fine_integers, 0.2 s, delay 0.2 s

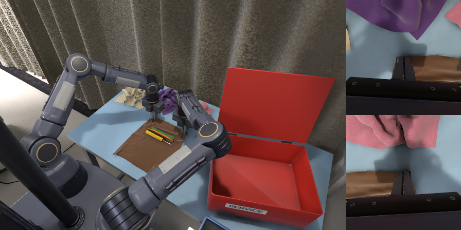R 566 -111 18, 2 0 -100, 1 -100 0, 2. L 564 73 16, 1 -1 -100, 1 -100 1, 2. Base. Camera -66 -451 868, 59 38 -72, 54 -84 0
56558,-11099,1768,-31405,-128,-344,187,56379,7251,1645,31363,100,234,197,0,0,0

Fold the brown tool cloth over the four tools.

55468,-11200,3972,-31423,-139,-2110,0,55405,7349,3760,31380,88,2177,0,12,0,0
